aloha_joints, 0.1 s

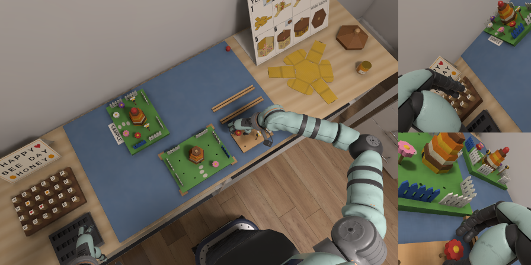R joints 47 65 -47 99 92 -56 8, 523 -240 64, 0 0 -100, 71 71 0, 34, tips 13 16 104, 20 62 106, 6 63 105. L joints 17 122 -12 130 97 -49 65, 419 352 251, 0 0 -100, -100 0 0, 81, tips 13 10 103, 18 -89 104, 3 -89 105. Torso joints 243. Base. Camera 304 80 1098, 27 -17 -95, -52 -85 0
[0.298, 2.134, -0.204, 2.264, 1.700, -0.851, 1.136, 1.00, 0.013, 0.010, 0.103, 0.018, -0.089, 0.104, 0.003, -0.089, 0.105, 0.819, 1.137, -0.823, 1.736, 1.602, -0.981, 0.143, 0.42, 0.013, 0.016, 0.104, 0.020, 0.062, 0.106, 0.006, 0.063, 0.105, 0.243, 0.000, 0.000, 0.000]

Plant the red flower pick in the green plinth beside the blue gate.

[0.299, 2.134, -0.205, 2.264, 1.700, -0.851, 1.136, 1.00, 0.013, 0.010, 0.103, 0.018, -0.089, 0.104, 0.003, -0.089, 0.105, 0.813, 1.131, -0.826, 1.729, 1.597, -0.974, 0.134, 0.43, 0.013, 0.015, 0.105, 0.020, 0.063, 0.106, 0.006, 0.063, 0.105, 0.243, 0.000, 0.000, 0.000]
